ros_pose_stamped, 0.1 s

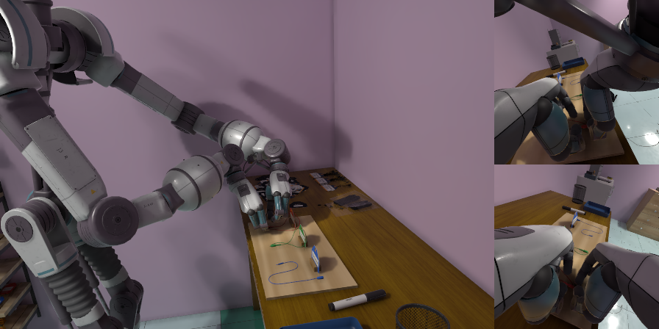R 574 71 15, 26 16 -95, 20 -97 -11, 0, tips 23 46 134, 28 69 135, 9 56 79. L 606 80 30, -24 -25 -94, -34 92 -16, 6, tips 24 -39 134, 27 -76 135, 9 -54 93. Base. Camera 622 -949 535, -8 96 -28, 99 6 -8
right_pose: {position: {x: 0.5740, y: 0.0714, z: 0.0149}, orientation: {x: -0.984, y: -0.091, z: -0.140, w: 0.066}}
right_gripper: {position: 0.0000}
right_thumb: {thumb_x: 0.0232, thumb_y: 0.0461, thumb_z: 0.1335}
right_index: {index_x: 0.0277, index_y: 0.0695, index_z: 0.1351}
right_middle: {middle_x: 0.0086, middle_y: 0.0561, middle_z: 0.0792}
left_pose: {position: {x: 0.6061, y: 0.0796, z: 0.0302}, orientation: {x: 0.162, y: -0.971, z: 0.108, w: 0.139}}
left_gripper: {position: 0.0055}
left_thumb: {thumb_x: 0.0242, thumb_y: -0.0394, thumb_z: 0.1336}
left_index: {index_x: 0.0267, index_y: -0.0763, index_z: 0.1353}
left_middle: {middle_x: 0.0086, middle_y: -0.0543, middle_z: 0.0929}
base: {forward: 0.0000, left: 0.0000, turn_left: 0.000}

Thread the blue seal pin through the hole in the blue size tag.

right_pose: {position: {x: 0.5666, y: 0.0709, z: 0.0297}, orientation: {x: -0.984, y: -0.091, z: -0.139, w: 0.066}}
right_gripper: {position: 0.0062}
right_thumb: {thumb_x: 0.0242, thumb_y: 0.0380, thumb_z: 0.1335}
right_index: {index_x: 0.0266, index_y: 0.0781, index_z: 0.1351}
right_middle: {middle_x: 0.0086, middle_y: 0.0560, middle_z: 0.0866}
left_pose: {position: {x: 0.6035, y: 0.0813, z: 0.0420}, orientation: {x: 0.162, y: -0.971, z: 0.108, w: 0.140}}
left_gripper: {position: 0.0047}
left_thumb: {thumb_x: 0.0241, thumb_y: -0.0398, thumb_z: 0.1337}
left_index: {index_x: 0.0265, index_y: -0.0769, index_z: 0.1361}
left_middle: {middle_x: 0.0086, middle_y: -0.0546, middle_z: 0.0925}
base: {forward: 0.0000, left: -0.0002, turn_left: 0.000}
